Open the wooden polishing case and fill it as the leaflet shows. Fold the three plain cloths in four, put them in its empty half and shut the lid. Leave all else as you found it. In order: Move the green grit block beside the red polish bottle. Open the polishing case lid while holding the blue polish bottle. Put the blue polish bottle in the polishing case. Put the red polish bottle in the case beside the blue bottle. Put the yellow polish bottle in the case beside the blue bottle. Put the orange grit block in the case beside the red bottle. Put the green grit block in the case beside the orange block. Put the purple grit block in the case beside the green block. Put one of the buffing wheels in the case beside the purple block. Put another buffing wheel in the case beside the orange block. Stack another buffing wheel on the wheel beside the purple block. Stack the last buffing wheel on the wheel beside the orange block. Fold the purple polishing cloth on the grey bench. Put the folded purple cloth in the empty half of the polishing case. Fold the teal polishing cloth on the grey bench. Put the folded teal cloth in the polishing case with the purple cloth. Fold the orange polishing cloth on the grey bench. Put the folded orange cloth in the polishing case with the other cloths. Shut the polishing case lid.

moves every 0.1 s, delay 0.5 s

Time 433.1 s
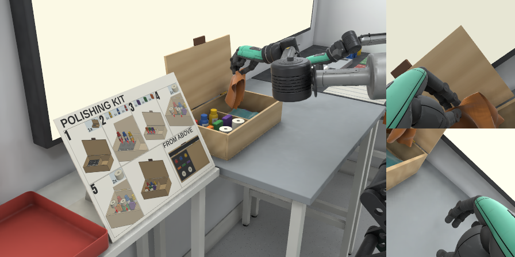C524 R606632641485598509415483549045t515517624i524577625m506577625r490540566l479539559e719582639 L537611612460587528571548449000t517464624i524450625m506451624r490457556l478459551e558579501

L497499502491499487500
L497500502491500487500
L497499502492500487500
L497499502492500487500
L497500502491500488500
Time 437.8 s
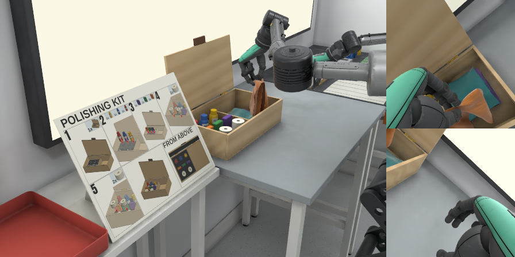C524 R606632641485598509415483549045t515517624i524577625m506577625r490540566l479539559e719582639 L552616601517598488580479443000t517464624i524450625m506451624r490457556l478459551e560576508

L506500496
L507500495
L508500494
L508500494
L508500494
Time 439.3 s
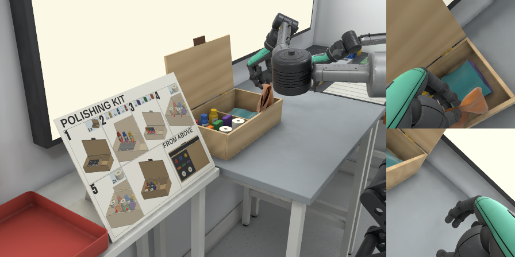C524 R606632641485598509415483549045t515517624i524577625m506577625r490540566l479539559e719582639 L559619597517598488580479443000t517464624i524450625m506451624r490457556l478459551e559577504

hold
hold
hold
hold
L500499499
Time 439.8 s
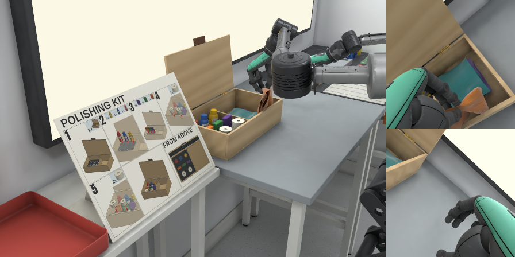C524 R606632641485598509415483549045t515517624i524577625m506577625r490540566l479539559e719582639 L559622597517598488580479443000t517464624i524450625m506451624r490457556l478459551e559578504

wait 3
L498500501
L496500502
L494500504499500499500
L493500505
L491500506
L491501507500500499500
L491502507
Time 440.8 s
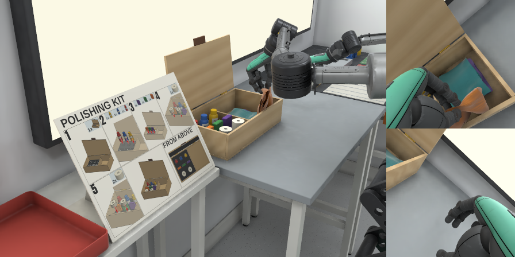C524 R606632641485598509415483549045t515517624i524577625m506577625r490540566l479539559e719582639 L558622597517598488580479444000t517464624i524450625m506451624r490457556l478459551e559578504

L490503507
L490504507500500500500
L490504507
L490504507
L490504507500500500500
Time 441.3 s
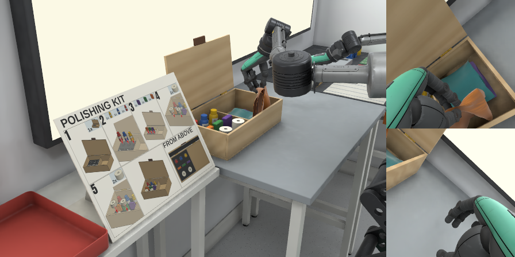C524 R606632641485598509415483549045t515517624i524577625m506577625r490540566l479539559e719582639 L554622600519597487579477444000t517464624i524450625m506451624r490457556l478459551e560578507

L490505506
L491506506
L492507506500500500500
L492508506
L491509505
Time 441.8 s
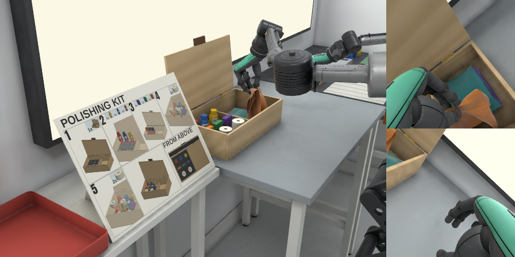C524 R606632641485598509415483549045t515517624i524577625m506577625r490540566l479539559e719582639 L548625604519597486579476444000t517464624i524450625m506451624r490457556l478459551e561579511

L492509505
L493509505
L493508504
L494509504
L494509504
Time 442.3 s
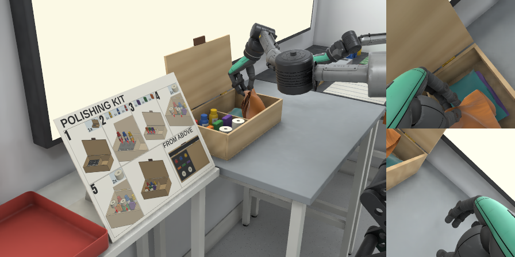C524 R606632641485598509415483549045t515517624i524577625m506577625r490540566l479539559e719582639 L545628607520597486579476444000t517464624i524450625m506451624r490457556l478459551e563580514

L495510504501500501500
L495509504
L495509503501500502500
L496509502
L497510501e502500502
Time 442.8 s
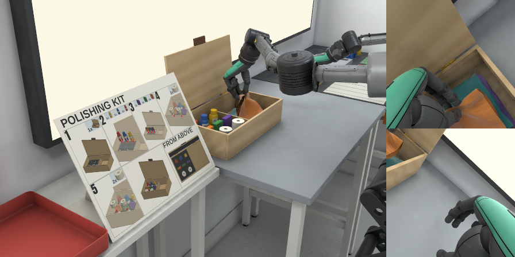C524 R606632641485598509415483549045t515517624i524577625m506577625r490540566l479539559e719582639 L541633609520597486579476444000t517464624i524450625m506451624r490457556l478459551e565582517

L498509501
L498506502501500501500
L499506501
hold
hold
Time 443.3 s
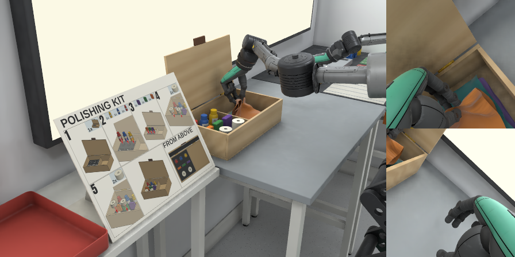C524 R606632641485598509415483549045t515517624i524577625m506577625r490540566l479539559e719582639 L539639611518598487580478444000t517464624i524450625m506451624r490457556l478459551e566583518

hold
L500499500501500501500t500485495m500506497
Lt499488496i498504498m500503498r500501502l500500501
L500499499501500502500t498496499i500497500m500496500r500501504l500501503
L500499499502500503500t498500500i500493500m500492501r500503507l500501505
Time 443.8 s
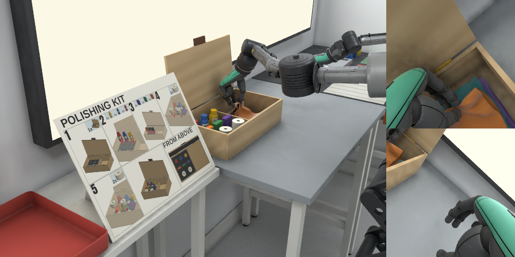C524 R606632641485598509415483549045t515517624i524577625m506577625r490540566l479539559e719582639 L538640611517598488580479443000t517464624i524450625m506451624r490457556l478459551e567583519

L501499499502500504500t498505501i500489500m500488501r500502508l500501504
L500499500503500504500t498504501i500492500m500492501
L500498500503500505500t499507501i500492500m500492501l500500502
L499498500504500506500t500503500i500497500m500498500
L499497500506500508500t500503500i500497500m500498500l500500502
L499496501508500511500t500502500m500499500
